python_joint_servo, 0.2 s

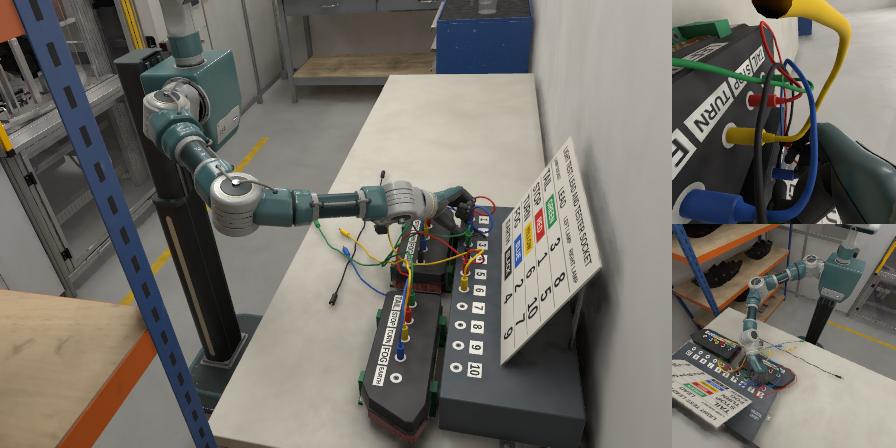R joints 71 42 -83 70 118 -23 -101, 745 -129 97, 75 5 -66, 5 99 13, 13, tips 18 27 106, 17 67 108, 6 43 74, -10 40 64, -21 39 59. Torso joints 714. Base. Camera 780 -1138 788, -28 79 -55, 96 27 -10
arm.servo_j([1.247, 0.726, -1.442, 1.229, 2.059, -0.404, -1.760])
arm.gripper.move(0.013)
arm.move_thumb(0.018, 0.027, 0.106)
arm.move_index(0.017, 0.067, 0.108)
arm.move_middle(0.006, 0.043, 0.074)
arm.move_ring(-0.010, 0.040, 0.064)
arm.move_little(-0.021, 0.039, 0.059)
torso.move(0.714)
base.move(0.000, 0.000, 0.000)

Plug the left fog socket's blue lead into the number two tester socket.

arm.servo_j([1.383, 0.754, -1.548, 1.259, 2.104, -0.558, -1.596])
arm.gripper.move(0.015)
arm.move_thumb(0.020, 0.024, 0.107)
arm.move_index(0.018, 0.065, 0.108)
arm.move_middle(0.006, 0.044, 0.075)
arm.move_ring(-0.010, 0.041, 0.068)
